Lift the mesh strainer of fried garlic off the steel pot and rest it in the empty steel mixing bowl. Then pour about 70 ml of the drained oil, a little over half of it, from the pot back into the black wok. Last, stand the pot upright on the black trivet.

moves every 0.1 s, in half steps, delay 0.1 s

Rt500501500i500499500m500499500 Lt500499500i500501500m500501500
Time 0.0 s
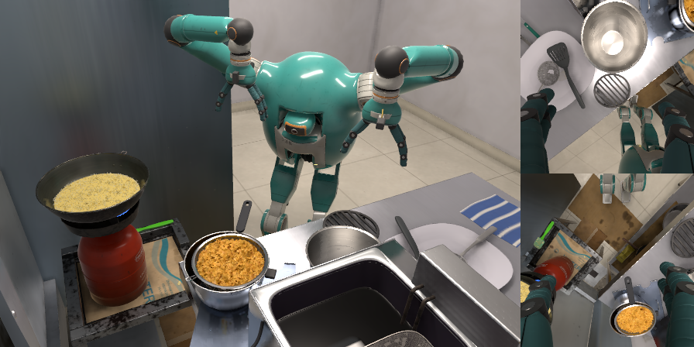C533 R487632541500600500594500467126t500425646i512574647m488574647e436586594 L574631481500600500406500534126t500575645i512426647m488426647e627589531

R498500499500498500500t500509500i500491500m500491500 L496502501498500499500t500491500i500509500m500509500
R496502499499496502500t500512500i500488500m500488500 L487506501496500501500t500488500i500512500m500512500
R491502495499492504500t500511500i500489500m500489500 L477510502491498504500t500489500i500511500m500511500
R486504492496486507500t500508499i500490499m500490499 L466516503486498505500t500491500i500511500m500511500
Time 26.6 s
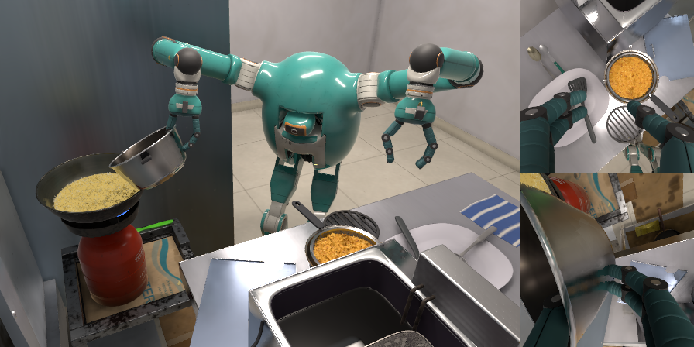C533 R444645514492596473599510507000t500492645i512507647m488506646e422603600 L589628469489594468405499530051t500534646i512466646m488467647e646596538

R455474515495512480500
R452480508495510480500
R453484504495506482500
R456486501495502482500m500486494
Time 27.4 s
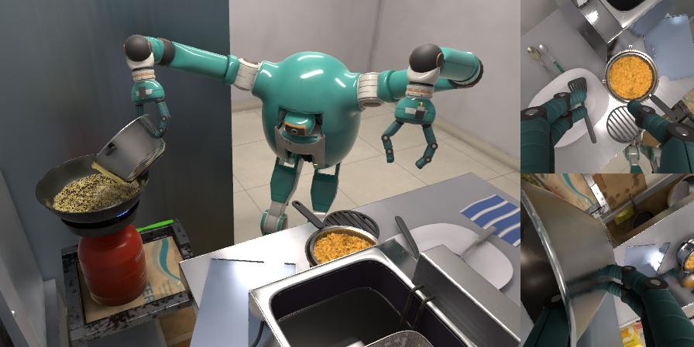C533 R426638517520592466598478498000t500492645i512507647m488505646e416608608 L589628469489594468405499530051t500534646i512466646m488467647e646596538

R485496500497500495500
R492496500499500498500
R494496500
hold
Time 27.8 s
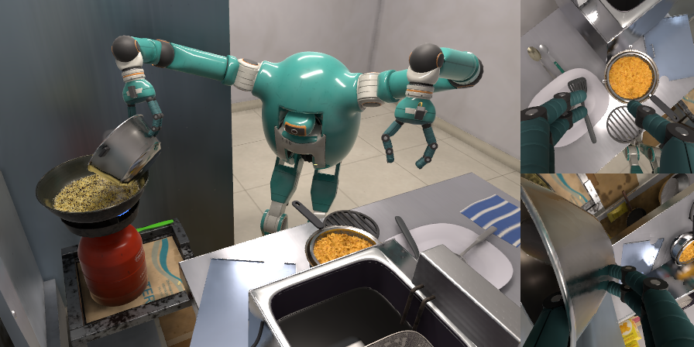C533 R423638517525590464596473498000t500492645i512507647m488505646e416609608 L589628469489594468405499530051t500534646i512466646m488467647e646596538

hold
hold
hold
hold
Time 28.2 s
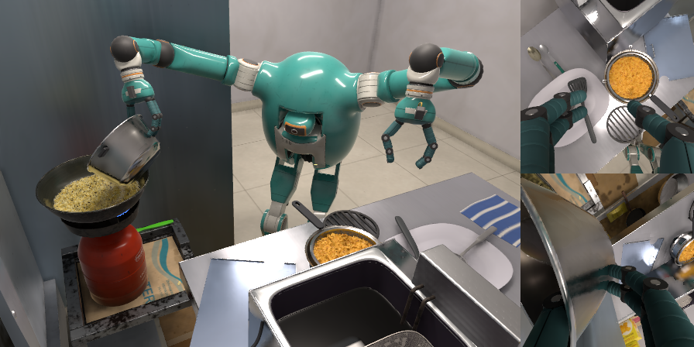C533 R423638517525590464596473498000t500492645i512507647m488505646e416609608 L589628469489594468405500530051t500534646i512466646m488467647e646596538

Rm500488494
hold
hold
hold
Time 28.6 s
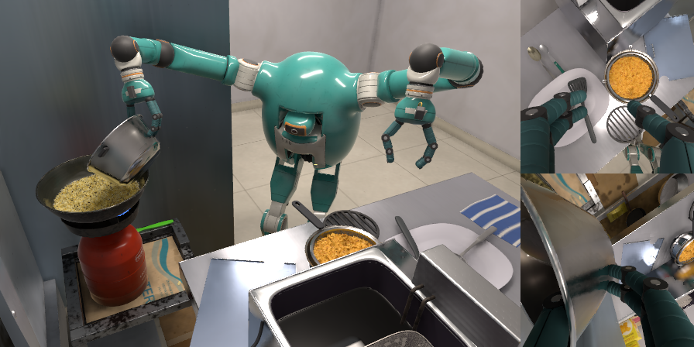C533 R423638517525590464596473498000t500492645i512507647m488505646e416609608 L589628469489594468405500530051t500534646i512466646m488467647e646596538

hold
R499494502498500499500
R496492501499500498500
R489490501497500495500
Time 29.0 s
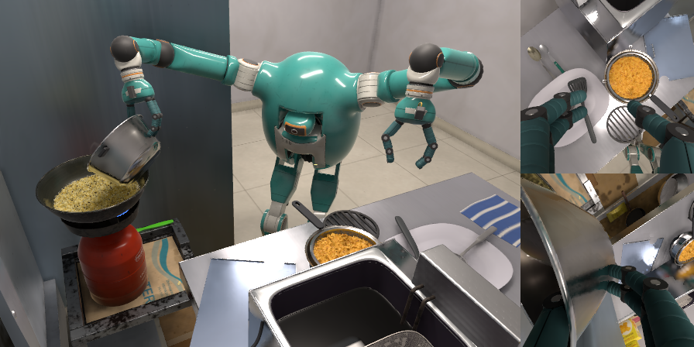C533 R423638517526590464596472498000t500492645i512507647m488505646e416609608 L589628469489594468405499530051t500534646i512466646m488467647e646596538

R487488501496500493500
R483488502494500492500
R483486502494500490500
R481486501494500490500
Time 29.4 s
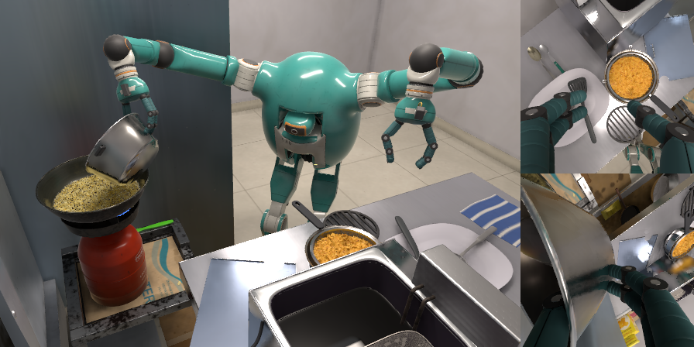C533 R420636517532586461594465499000t500492645i512507647m488505646e416610608 L589628469489594468405499530051t500534646i512466646m488467647e646596538

R483486502494500490500
R483486502495500488500e502496501
R483486502495500488500
R483486502494500490500
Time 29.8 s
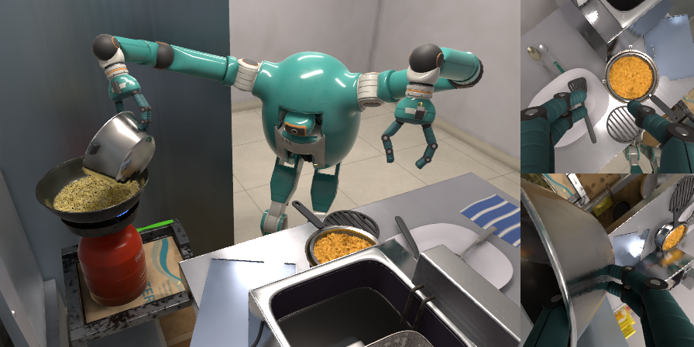C533 R416633517540581458590456501000t500492645i512507647m488505645e416610608 L589628469489594468405500530051t500534646i512466646m488467647e646596538

R485488502494500492500
R489490501495500495500
R494492500499500498500t500523486m500489495
hold
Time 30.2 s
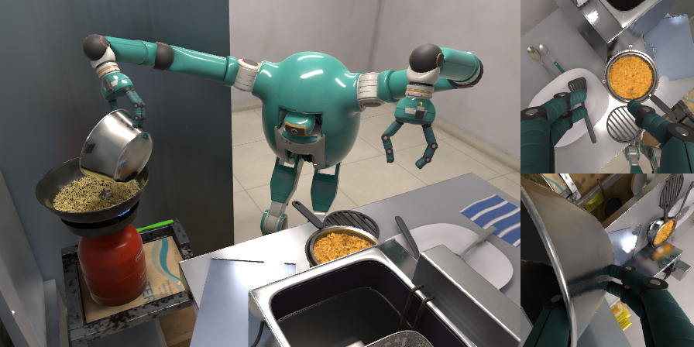C533 R413632517546577456587450502000t500492645i512507647m488505645e416611607 L589628469489594468405500530051t500534646i512466646m488467647e646596538

hold
R499498502
hold
R499498502498500499500
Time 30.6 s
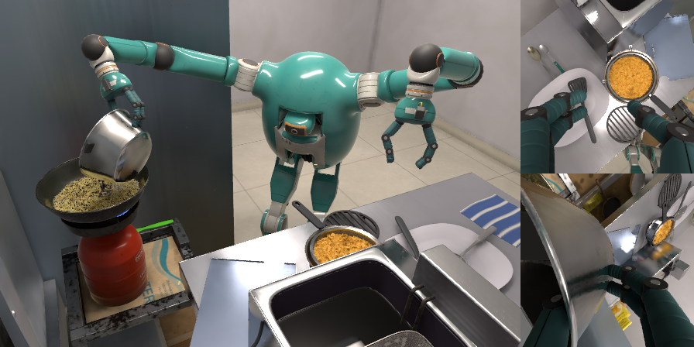C533 R413631517546577456586450502000t500492645i512507647m488505645e416611606 L589628469489594468405500530051t500534646i512466646m488467647e646596538

hold
hold
hold
R502498501
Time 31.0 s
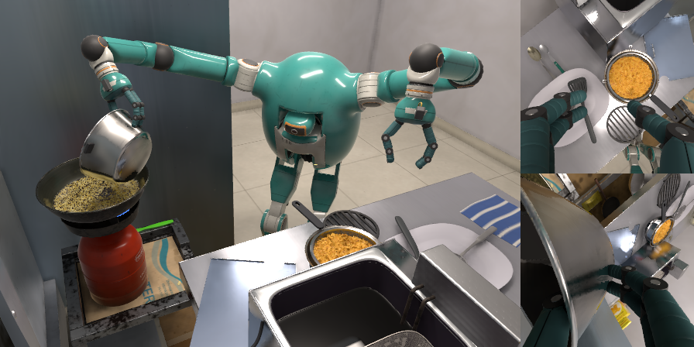C533 R413632517547577456586449502000t500492645i512507647m488505645e416611607 L589628469489594468405500530051t500534646i512466646m488467647e646596538

hold
hold
R500498500
hold
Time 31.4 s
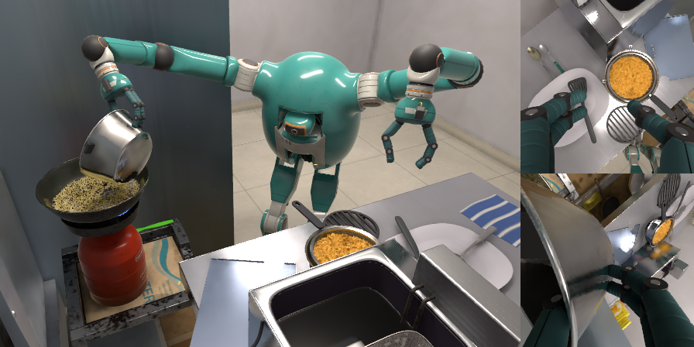C533 R413632517547577456586449502000t500492645i512507647m488505646e416611607 L589628469489594468405500530051t500534646i512466646m488467647e646596538

hold
hold
Rt500524486m500490496
hold
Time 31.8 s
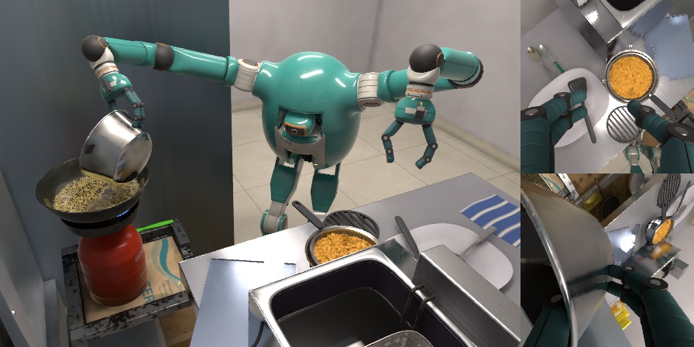C533 R413632517547577456586449502000t500492645i512507647m488505646e416611607 L589628469489594468405500530051t500534646i512466646m488467647e646596538

hold
hold
hold
hold
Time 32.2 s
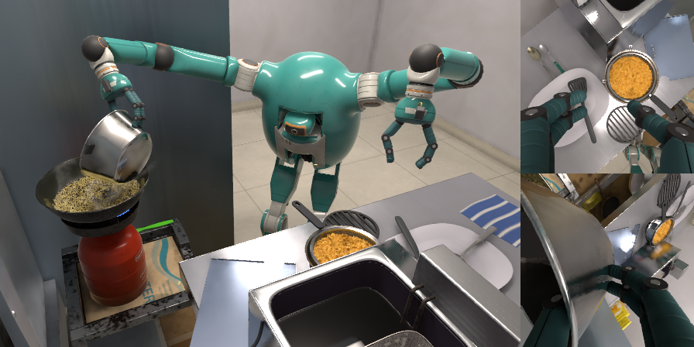C533 R413632517547577456586449502000t500492645i512507647m488505646e416611607 L589628469489594468405500530051t500534646i512466646m488467647e646596538

hold
hold
hold
hold
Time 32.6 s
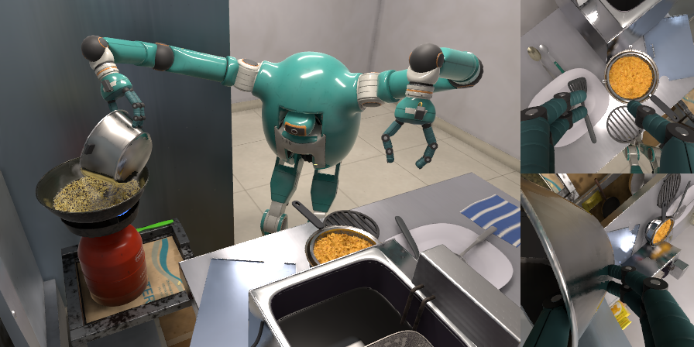C533 R413632517547577456586449502000t500492645i512507647m488505646e416611607 L589628469489594468405500530051t500534646i512466646m488467647e646596538

hold
hold
hold
hold
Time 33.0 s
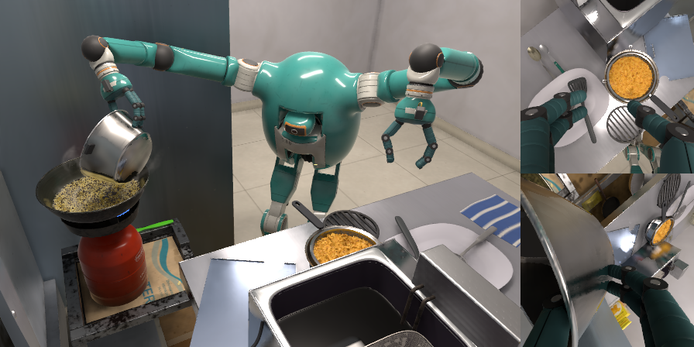C533 R413632517547577456586449502000t500492645i512507647m488505646e416611607 L589628469489594468405500530051t500534646i512466646m488467647e646596538

hold
hold
hold
hold
